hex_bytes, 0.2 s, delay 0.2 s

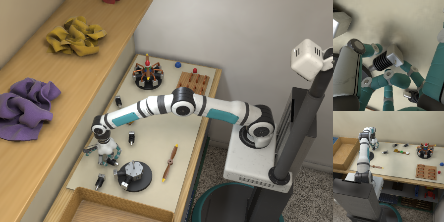R -290 1447 986, 5 100 -6, 50 3 86, 49, tips 0 -32 146, 112 -36 129, 19 26 147, -19 26 146, 20 7 93. Base. Camera 1487, 0 74 67, 100 0 0

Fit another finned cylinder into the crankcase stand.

7FF8048037F57FE7FFB17800800800800800800800800800800800800800800800800800800
